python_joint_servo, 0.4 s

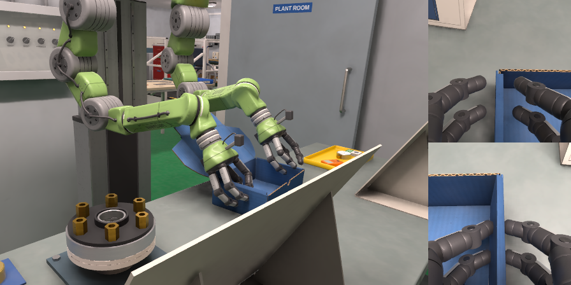R joints -13 -25 52 78 153 78 -104, 574 -101 920, 64 7 -77, 11 -99 0, 6, tips 18 -12 142, 18 10 142, -18 10 142, -18 -16 143. L joints -14 -32 67 70 145 77 -91, 581 126 953, 67 5 -74, 9 -100 2, 29, tips 18 23 146, 18 -22 146, -18 -23 147, -18 23 146. Torso joints 769. Base. Camera 999 -721 1269, -62 74 -27, 76 65 5
right.servo_j([-0.235, -0.430, 0.899, 1.368, 2.670, 1.354, -1.821])
right.gripper.move(0.006)
right.move_thumb(0.018, -0.012, 0.142)
right.move_index(0.018, 0.010, 0.142)
right.move_middle(-0.018, 0.010, 0.142)
right.move_ring(-0.018, -0.016, 0.143)
left.servo_j([-0.249, -0.555, 1.164, 1.226, 2.529, 1.337, -1.583])
left.gripper.move(0.029)
left.move_thumb(0.018, 0.023, 0.146)
left.move_index(0.018, -0.022, 0.146)
left.move_middle(-0.018, -0.023, 0.147)
left.move_ring(-0.018, 0.023, 0.146)
torso.move(0.769)
base.move(0.000, 0.000, 0.000)

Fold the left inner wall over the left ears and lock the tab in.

right.servo_j([-0.234, -0.429, 0.899, 1.367, 2.671, 1.354, -1.822])
right.gripper.move(0.000)
right.move_thumb(0.018, 0.001, 0.136)
right.move_index(0.018, -0.011, 0.130)
right.move_middle(-0.018, -0.012, 0.130)
right.move_ring(-0.018, 0.011, 0.130)
left.servo_j([-0.322, -0.239, 1.262, 0.944, 2.311, 1.858, -1.403])
left.gripper.move(0.025)
left.move_thumb(0.018, 0.020, 0.146)
left.move_index(0.018, -0.019, 0.146)
left.move_middle(-0.018, -0.019, 0.146)
left.move_ring(-0.018, 0.021, 0.146)
